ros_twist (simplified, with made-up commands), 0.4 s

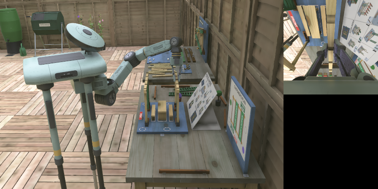R 702 -104 294, -10 -24 -97, 91 -42 1, 16. Base. Camera -154 -1719 962, 32 86 -39, 93 -36 -4

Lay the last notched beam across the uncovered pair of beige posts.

twist: {linear: {x: 0.002, y: 0.004, z: 0.009}, angular: {x: 0.02, y: 0.01, z: 0.02}}
gripper: {position: 0.000}
cmd_vel: {linear: {x: 0.000, y: 0.000}, angular: {z: 0.000}}
